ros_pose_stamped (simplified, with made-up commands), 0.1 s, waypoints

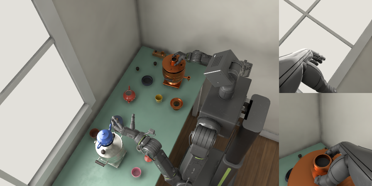R 466 -390 242, 53 36 -76, 56 -83 0, 49, tips 12 10 104, 19 73 107, 5 71 105, -9 36 47, -18 35 43. L 453 277 584, 68 -73 2, -70 -65 -30, 81, tips 13 10 103, 18 -89 104, 3 -90 105, -11 -90 102, -24 -88 86. Base. Camera 15 738 1748, 31 -44 -84, -89 -45 -9
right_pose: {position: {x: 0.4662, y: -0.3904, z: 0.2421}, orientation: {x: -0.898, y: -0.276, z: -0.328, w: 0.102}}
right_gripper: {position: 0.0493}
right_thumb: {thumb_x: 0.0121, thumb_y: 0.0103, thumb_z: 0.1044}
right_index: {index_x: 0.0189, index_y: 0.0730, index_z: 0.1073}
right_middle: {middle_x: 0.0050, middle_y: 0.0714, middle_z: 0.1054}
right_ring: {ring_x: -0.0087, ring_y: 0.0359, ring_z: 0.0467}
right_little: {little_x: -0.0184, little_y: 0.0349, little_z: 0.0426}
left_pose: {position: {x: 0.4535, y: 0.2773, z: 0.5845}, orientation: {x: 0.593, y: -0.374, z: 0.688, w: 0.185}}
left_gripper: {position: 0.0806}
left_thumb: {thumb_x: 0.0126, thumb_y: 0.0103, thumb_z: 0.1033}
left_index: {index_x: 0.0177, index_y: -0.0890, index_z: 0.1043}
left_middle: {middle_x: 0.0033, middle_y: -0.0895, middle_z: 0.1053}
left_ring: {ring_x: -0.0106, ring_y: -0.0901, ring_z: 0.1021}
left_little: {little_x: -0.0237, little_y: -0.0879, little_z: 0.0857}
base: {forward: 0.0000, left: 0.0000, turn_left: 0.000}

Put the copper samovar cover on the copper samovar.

right_pose: {position: {x: 0.4662, y: -0.3909, z: 0.2374}, orientation: {x: -0.898, y: -0.282, z: -0.324, w: 0.099}}
right_gripper: {position: 0.0344}
right_thumb: {thumb_x: 0.0140, thumb_y: 0.0375, thumb_z: 0.0983}
right_index: {index_x: 0.0192, index_y: 0.0694, index_z: 0.1078}
right_middle: {middle_x: 0.0044, middle_y: 0.0506, middle_z: 0.0995}
right_ring: {ring_x: -0.0085, ring_y: 0.0349, ring_z: 0.0478}
right_little: {little_x: -0.0178, little_y: 0.0340, little_z: 0.0435}
left_pose: {position: {x: 0.4534, y: 0.2774, z: 0.5844}, orientation: {x: 0.593, y: -0.375, z: 0.688, w: 0.185}}
base: {forward: -0.0005, left: -0.0008, turn_left: 0.000}
